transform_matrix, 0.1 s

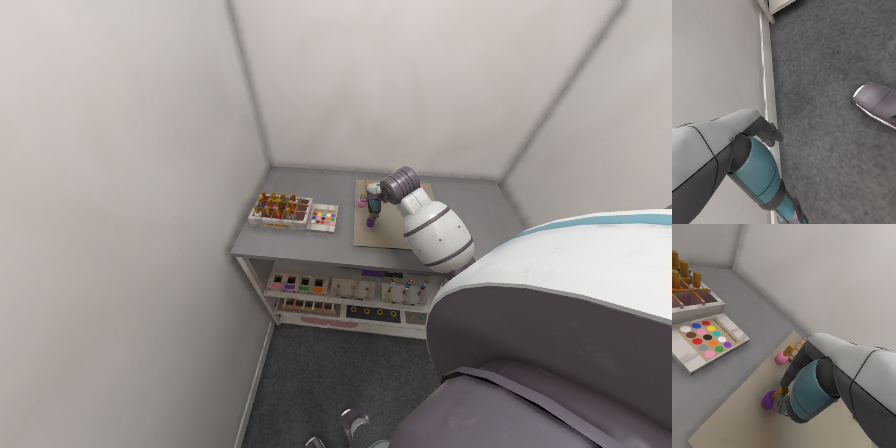R 539 -474 927, 0 -1 -100, 91 -41 0, 5, tips 22 41 153, 23 79 155, 8 54 93. L 78 366 272, -48 25 -84, -85 9 51, 119, tips 22 14 152, 30 -130 154, 6 -130 154. Base. Head -32 49. Camera 102 -41 1540, 56 -35 -75, -52 -85 0
right matrix: 0.411 0.912 -0.003 0.539 0.912 -0.411 -0.007 -0.474 -0.008 0.000 -1.000 0.927; gripper: 0.005; thumb: 0.022 0.041 0.153; index: 0.023 0.079 0.155; middle: 0.008 0.054 0.093
left matrix: -0.204 -0.855 -0.477 0.078 -0.965 0.093 0.246 0.366 -0.166 0.510 -0.844 0.272; gripper: 0.119; thumb: 0.022 0.014 0.152; index: 0.030 -0.130 0.154; middle: 0.006 -0.130 0.154
base: 0.000 0.000 0.000
head: -0.550 0.849

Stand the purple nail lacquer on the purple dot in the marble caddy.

right matrix: 0.411 0.912 -0.003 0.539 0.912 -0.411 -0.007 -0.474 -0.008 0.001 -1.000 0.928; gripper: 0.000; thumb: 0.022 0.045 0.153; index: 0.024 0.075 0.155; middle: 0.008 0.054 0.092
head: -0.549 0.848
